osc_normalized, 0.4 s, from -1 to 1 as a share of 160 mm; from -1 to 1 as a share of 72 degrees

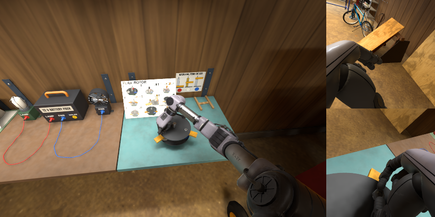R 472 -513 127, 0 0 -100, 43 90 0, 4, tips 16 32 108, 22 59 109, 5 43 67, -11 40 60, -27 38 54. L 539 460 522, 71 41 -57, 50 -87 0, 96, tips 15 12 123, 26 -105 124, 5 -106 125, -16 -106 122, -40 -102 103. Base. Head -58 45. Camera 203 -69 853, 37 -60 -71, -85 -53 0

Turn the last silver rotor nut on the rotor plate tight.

[-0.004, -0.015, -0.001, 0.002, 0.002, -0.616, 1.00, 0.000, 0.008, -0.004, -0.006, -0.005, -0.004, 0.000, 0.007, -0.015, -0.001, 0.007, -0.018, -0.001, 0.008, -0.014, 0.000, 0.000, 0.000, 0.000, 0.000, 0.000, -1.00, 0.000, 0.000, 0.000, 0.000, 0.000, 0.000, 0.000, 0.000, 0.000, 0.000, 0.000, 0.000, 0.000, 0.000, 0.000, 0.000, 0.000, 0.000, 0.000, 0.000]
